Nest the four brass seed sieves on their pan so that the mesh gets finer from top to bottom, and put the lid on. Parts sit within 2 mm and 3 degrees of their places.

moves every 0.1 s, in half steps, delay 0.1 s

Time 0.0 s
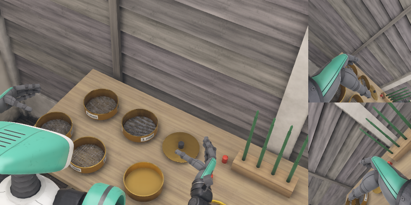C548 R533798467446495584583512554096t515488623i521606624m504606625r487607622l472604602e505818338 L389804522600506495495497400096t515512623i521394624m504394625r487393622l472396602e346840425

hold
B500500494
B500500480
B500500462
B500500448
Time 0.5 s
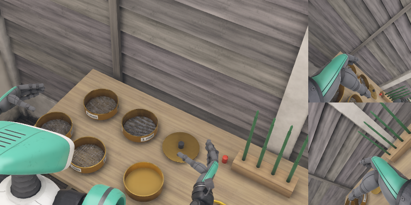C548 R538798461451495587586512549096t515488623i521606624m504606625r487607622l472604602e502818333 L397804523599506489489497401096t515512623i521394624m504394625r487393622l472396602e348840429

B500500440
B500500440
B500500448
B500500462
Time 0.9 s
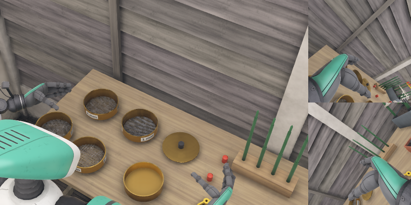C548 R549798438467495594593512534096t515488623i521606624m504606625r487607622l472604602e492818319 L420804524596506472473497404096t515512623i521394624m504394625r487393622l472396602e357840440

B500500480
hold
hold
hold
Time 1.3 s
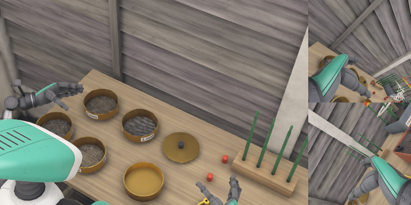C548 R550798434470495595595512530096t515488623i521606624m504606625r487607622l472604602e490818316 L425804524595506469469497405096t515512623i521394624m504394625r487393622l472396602e359840442

hold
R491506524496498498500t500501500i500499500m500499500r500499500l500499500 L486510508499496505500t500499500i500501500m500501500r500501500l500501500
R479514552491496496500t500506501i500494501m500493500r500493500l500495503 L471522517498494513500t500494501i500506501m500507500r500507500l500505503
R469520574485492495500t500511501i500488501m500488500r500488500l500492504e554496524 L460530523496490521500t500489501i500511501m500512500r500512500l500508504
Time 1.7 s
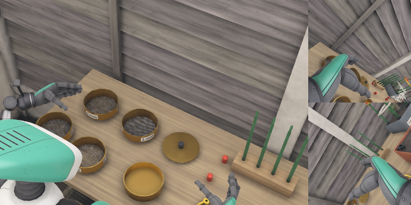C548 R548800439468499595594511532096t515490623i521603625m504605625r487605622l472603603e494816316 L422806526595510471472495404096t515510623i521397625m504396625r487395622l472397603e357839442

R466524588480490493500t500515501i500486501m500488500r500488500e553516547 L460532526493484527500t500485501i500514501m500512500r500512500
R464526596476488491500t500513500i500488500m500488500r500488500l501493503e553528566 L459532524493482532500t500487500i500512500m500512500r500512500l501507503
R460526598475488489500t500512500i500489500m500488500r500488500l501494503 L457532525494482534500t500488500i500511500m500512500r500512500l501506503
R461526600475488489500t500513500i500489500m500488500r500488500l500490503 L457534525494482534500t500487500i500511500m500512500r500512500l500510503
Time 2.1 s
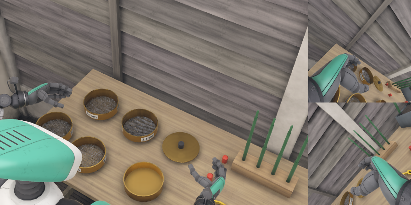C548 R540806459461516591592511538067t515506624i521587625m504589625r488589622l473594607e506820329 L413814532594530482486485402066t515494624i521413625m504411625r488411622l473406607e348836443

R459526601475488489500t500514500i500488500m500488500r500488500l500486502 L458536527493482535500t500486500i500512500m500512500r500512500l500514502
R459528601475486489500t500512500i500488500m500488500r500488500 L460536526493482535500t500488500i500512500m500512500r500512500
R458528602475486489500t500509500i500489500m500488500r500489500l500493499e539510605 L460536526494482534500t500491500i500511500m500512500r500512500l500506499
R458528602475488489500t500502500i500494500m500495500r500495500l500493499e527512612 L460538526494482534500t500498500i500503500m500501500r500506500l500507499
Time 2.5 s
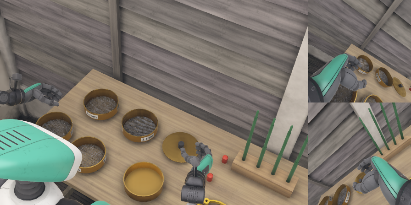C548 R531813480454534582589511545037t515521624i521573626m504574625r488574622l473579610e516823350 L404823538585552492504479402037t515479624i521427626m504427625r488426622l473420610e341832445

R458530602473488490500t500502500i500497500m500496500r500496500l500497500e518506617 L461540525492482533500t501485497i500509498m500504499r500504500l500508500
R458530602473486490500t500499500i500499500m500499500l500496500e510500619 L463542524492482533500t500499500i500502500m500502500l500502500
R456530603475486489500t500507499i500495499m500497499l500497500 L467544522494482534500t500493498i500505499m500504499l500503500
R453532602475486489500t500501500i500499500m500499500l500499500 L472546519493482532500t501484495i500510498m500507499
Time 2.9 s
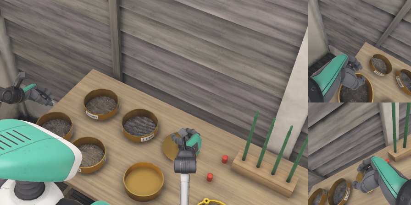C548 R522820501451552570585513551032t515522624i521569625m504570625r488570622l473574609e519823375 L395833543570571499522477405027t515473624i521432625m504430625r488430622l473426609e337829448

R453532602475486489500t500506499i500497499m500498499l500498500 L475542517494484529500t500503501i500498500m500501500
R455532601475486489500t500499500i500502500m500500501 L482538513497488523500
R455534601475486489500 L490536506499492514500
R454538599476486491500e456458619 L497522502
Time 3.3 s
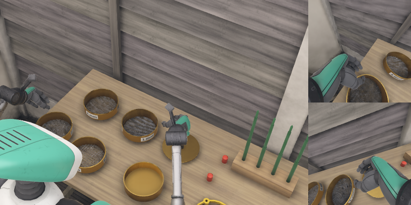C548 R514828522450567554581516556028t515525624i521568625m504569626r488570622l473572609e515816399 L391842546558582503535479409028t515474624i521431625m504431625r488430622l473428609e336827450

R451540598476486491500e454442615 L500506500499500503500
R452542591476486491500e458422606
R462542581479488492500m500500499e455412596
R473540560484492493500e448426577
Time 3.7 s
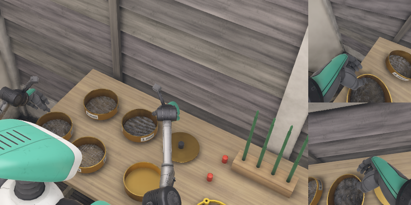C548 R505838541450578536577521561030t515524624i521569625m504569626r488570622l473572609e506801422 L390843546556583502535479409030t515476625i521430625m504431625r488430622l473428609e336827450

R481536539490496494500e443448557
R488524519e460472531
hold
hold
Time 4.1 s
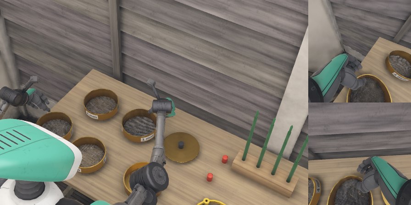C548 R503843546451581532576522561030t515524624i521569625m504569625r488570622l473572609e498794430 L390843546557582502535479409030t515476625i521430625m504431625r488430622l473428609e336827450

R498500501
R498500501 L500500500
hold
hold
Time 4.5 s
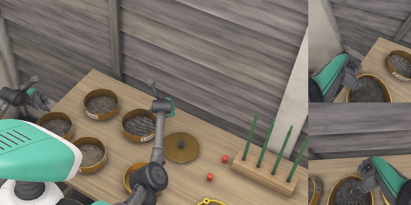C548 R503843546451581532576522561030t515524624i521569625m504569625r488570622l473572609e498794430 L391843546557582502535479409030t515476625i521430625m504431625r488430622l473428609e336827450

R506520494503510501500t500504500i500496500m500496500r500495500l500495500
R508542490504518502500
R506552490504516502500i500496500m500496500r500495500l500495500e508524486
R501542495504508502500t500503500i500496500m500496500r500495500l500495500
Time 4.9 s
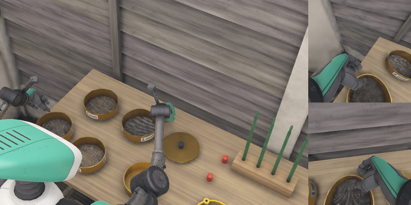C548 R504850545453580538581521554022t515528624i521565625m504565625r488565622l473568609e499798428 L391843546557582502535479409030t515476625i521430625m504431625r488430622l473428609e336827450

R502532496501504502500t500503500i500496500m500496500r500495500l500495500
R500520500i500496500m500496500r500495500l500494500
R498510501t500503500i500496500m500496500r500494500l500494500
Rt500503500i500496500m500496500r500495500l500494500
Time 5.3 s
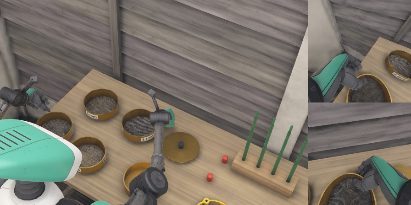C548 R504855545453579539582522553015t515531624i521560625m504561625r488559622l473561610e497799428 L390843546557582502535479409030t515476625i521430625m504431625r488430622l473428609e336827450

Rt500504500i500496500m500496500r500494500l500494500
Rt500504500i500496500m500496500r500494500l500494500
Rt500504500i500496500m500496500
Rt500504500i500495500m500495500
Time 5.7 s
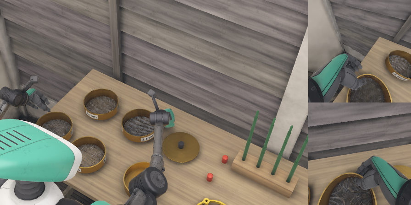C548 R504855545453579539582522553006t515535624i521556625m504556625r487552622l472554610e497799428 L391843546557582502535479409030t515476625i521430625m504431625r488430622l473428609e336827450

Rt500504500i500495500m500501500r500499499
Rt500504500i500496500
Rt500506498i500497499m500497499r500499499l500497500
R501496497t502520492i499490495m500492497r500498499
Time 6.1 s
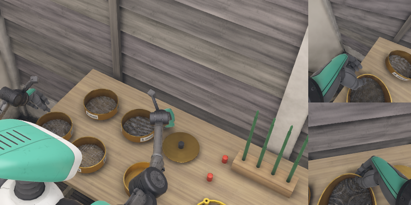C548 R504855545453579539582522553001t515538624i521553626m504556625r487551621l472553610e497799428 L391843546557582502535479409030t515476625i521430625m504431625r488430622l473428609e336827450

R502484492t504532483i498483490m501489495r501497499
R504468484t505535481i498480490m501489495r501496498
R506456464
R508454442t505534481e582510438
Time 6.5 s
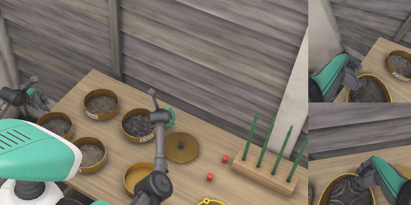C548 R505850541454580539582521553000t515540624i522551625m505554625r488550621l472550610e505801423 L390843546557582502535478409030t515476625i521430625m504431625r488430622l473428609e336827450

R510452418500500500500e590506421
R509456402t508535480i498483491m500489494
R510458394499500503500
R509464393
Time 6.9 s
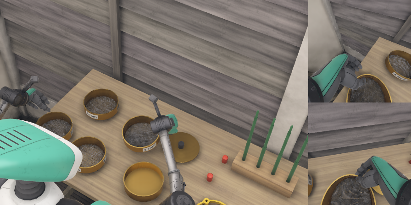C548 R507841521455580540583521552000t513539624i521550624m504554625r488550621l472550610e523803404 L391843546557582502535479409030t515476625i521430625m504431625r488430622l473428609e336827450

R509468393499500503500
R510474392
R512478391499500503500
R510482392
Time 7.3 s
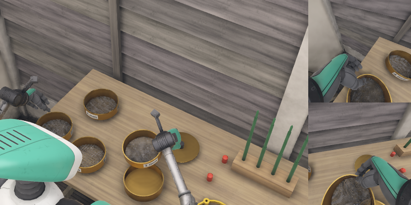C548 R509836498455580540583521552000t513540623i521550624m504554625r488550620l472550610e533801383 L391843546557582502535479409030t515476625i521430625m504431625r488430622l473428609e336827450

R509490402498500501500t510534481m501488494r500498499
R509502413498500501500
R507516438
R504524460
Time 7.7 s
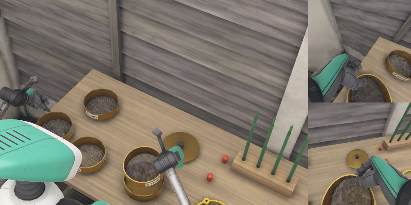C548 R510837480455580540583521551000t514540623i521550624m506554625r488551621l472550610e537797366 L391843546557582502535479409030t515476625i521430625m504431625r488430622l473428609e336827450

R501516483
hold
R500498500499500503500
hold
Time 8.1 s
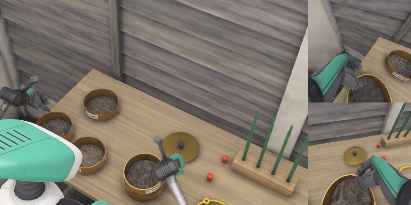C548 R510839478455580540583521551000t514540623i521550624m506554625r487551621l472550610e537797363 L391843546557582502535479409030t515476625i521430625m504431625r488430622l473428609e336827450

R502498499498500501500
R502496499493502500500t510535480m499487493
R497496499488502500500
R497502499490500499500
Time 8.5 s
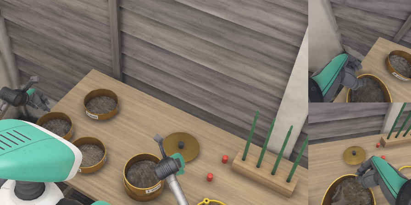C548 R510839477456581537584523550000t514540624i521550625m503554625r488550620l472550610e537797365 L391843546557582502535479409030t515476625i521430625m504431625r488430622l473428609e336827450

R497512499
R496514498m502489494r500500501
R494510497499500503500
R497510499497500506500
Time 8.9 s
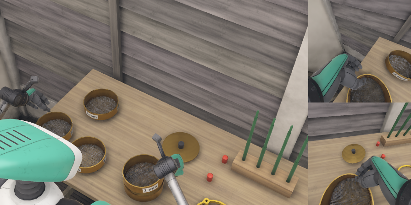C548 R510842477456582536584524550000t516540624i521551625m504554625r488549621l472550610e536798366 L391843546557582502535479409030t515476625i521430625m504431625r488430622l473428609e336827450

R501514502495500512500r500498499
R504514502
R503512501497500506500
R503508501
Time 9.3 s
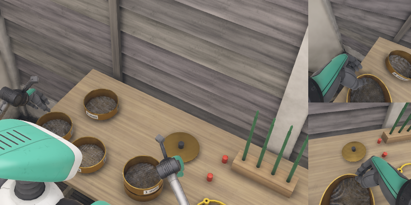C548 R510845477451580534582529549000t516540624i521551625m505554625r487550621l472550610e536799366 L391843546557582502535479409030t515476625i521430625m504431625r488430622l473428609e336827450

R500502500
hold
hold
R500496500
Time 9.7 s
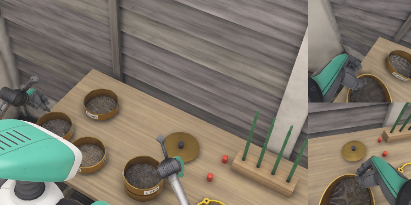C548 R510846477450580533582530549000t516540624i521551625m505554625r487550621l472550610e536799366 L391843546557582502535479409030t515476625i521430625m504431625r488430622l473428609e336827450

R503494501
R503494501501500497500m500488493r501497499
R500498500503500494500
R500500500
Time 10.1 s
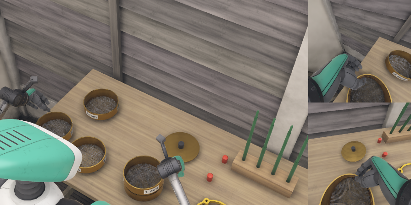C548 R510845478453581534582527550000t516540624i521551625m504553625r488549621l472550610e536799366 L391843546557582502535479409030t515476625i521430625m504431625r488430622l473428609e336827450

R500502500499502498500
hold
hold
hold
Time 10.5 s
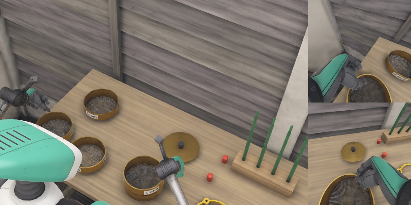C548 R510845478454582534583527549000t516540624i521551625m503553625r488549621l472550610e536799366 L391843546557582502535479409030t515476625i521430625m504431625r488430622l473428609e336827450

R500498500500500500500t504519492i499491496m501494497r500499499 L498524501t500494500i500504500m500504500r500505500l500505500
Rt499500500i500499500m500499500r500499500 L498548501
R500498500t500499500i500501500m500501500r500501500l500501500 L497556499m500504500r500505500l500505500
Rt500499500i500502500m500502500r500502500l500502500 L497550499t500495500i500504500m500504500r500505500l500505500
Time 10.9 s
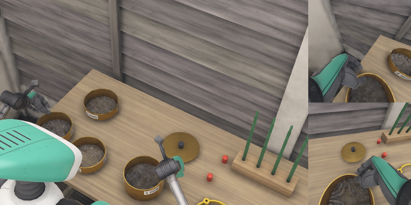C548 R511845478454582535583526549001t515537624i521552625m503554625r488550621l473550610e536799366 L390851546557582502535478409021t515470625i521434625m504435625r488435622l473433609e337829448

Rt501499499i500502499m500503499r500503500l500503500 L498536501t500496500i500504500m500504500r500505500l500505500
R502494499t501498500i500503500m500503500r500503500l500504500 L500524500t500495500m500504500r500505500l500505500
R515478494t501492500i500510500m500508500r500511500l500512500 Lt500495500i500504500m500505500r500505500l500506500
R530462487t500485500i500515501m500513501r500516500l500516500 Lt500495500i500504500m500504500r500505500l500506500
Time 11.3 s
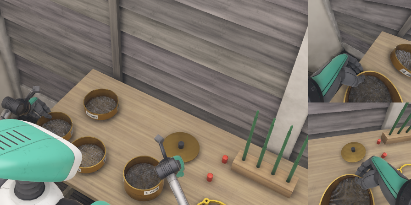C548 R512843477454582535583526549008t516534624i521556625m503558625r488554621l473556610e536798366 L390857546557582502535478409011t516465625i521438625m504440625r488441622l473439609e338830446

R537454480503506498500t499489500l500513500 L500498500t499495500i500504500m500505500r500505500l500506500
R539450479506514494500t499494500r500509501l501508500 Lt499495500i500504500m500505500r500505500l500506500
R536452479506522490500i500503500l500505500 Lt500499499i500504500m500505500r500505500
R533454481509528488500t500501500 Lt500500499i500504500m500505500
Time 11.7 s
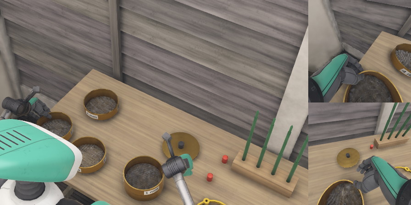C548 R520833473461582541588521541030t515523624i521569625m503569625r487569622l473570610e538792360 L390857546557582502535479409002t515461625i521443625m504445625r487447622l472446610e338830446

R533456481511532487500r500501500 Li500504500m500501500
R533458481509532488500 Li500505500m500499500
R535458481508530486500 Lt501494498i500502499m500502499r500503500l500502500
R535462481508530486500 L500496500t502479492i499509496m500507497
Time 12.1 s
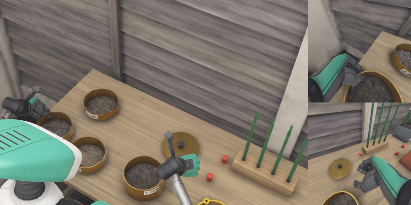C548 R528824470480582554597510521030t515524624i521569625m503569625r487570622l473572610e538789357 L390857546556582502535479409001t515462624i521447626m504446625r487449622l472448610e338830446

R534468480509528488500 L500480500t504467484i499515492m501511495
R531476482507524489500 L502460499t505464481i499518491m501511495r501507497
R527496486507518491500 L510440497500506500500i498517491m501512494l500501500
R518514492504512495500 L521428492499510498500i497515492r502509496
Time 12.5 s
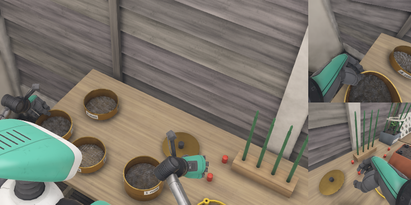C548 R535819466497579561600501504030t515524624i521569625m503569625r487570622l473572610e538789356 L391850546556583502533479408000t514460624i520449624m504447626r487450623l472449610e337829448

R509516495501506497500 L544424481499512498500i499516492
L569432467499514498500r502507497
L583446456498516501500
L590458452498516501500
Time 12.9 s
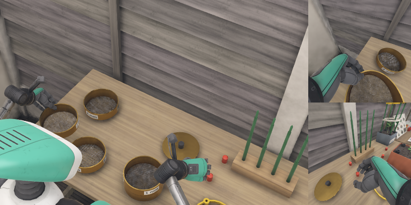C548 R537821466499579561600500501030t515524624i521569625m503569625r487570622l473572610e538789355 L404836540556583496524479405000t515460624i524449624m504448625r488451622l472450610e339827454

L593468450499516498500
L595474449499516498500
L595478449497516499500
L594480447497516499500
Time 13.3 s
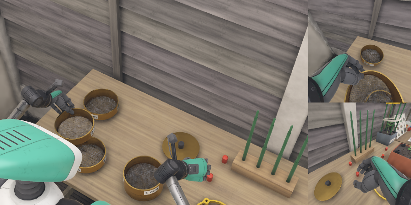C548 R537821466499579561600500501030t515524624i521569625m503569625r487570622l473572610e538789355 L425830529555583490513479403000t515460624i524449624m504448625r488451622l472450610e346828460

R502500499 L594482447499516498500e546502526
L595484449499516498500e549502524
L595488449499514498500e557504522
L596490446497514499500
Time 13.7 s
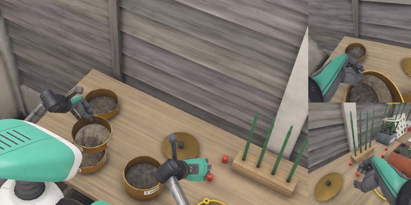C548 R537821466499579561600500501030t515524624i521569625m503569625r487570622l473572610e538789355 L445827517554583484502479402000t515460624i524449624m504448625r488451622l472450610e357829465

L596492446497516499500
L594492447499516498500
L594496447499514498500t506465480r501508496
L596496446499514498500
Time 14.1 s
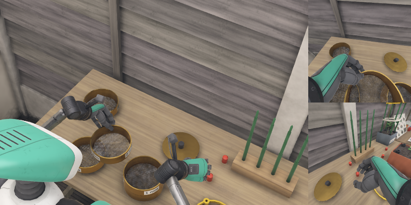C548 R537822466499579561600500501030t515524624i521569625m503569625r487570622l473572610e538789355 L466826506552583478491479403000t515460624i524449624m504448625r487451622l472450610e372829468

L596500446497516499500
L593504445498516501500i495517491r502506497
L584508450500514500500e554488505
L572512457499510498500e535482516
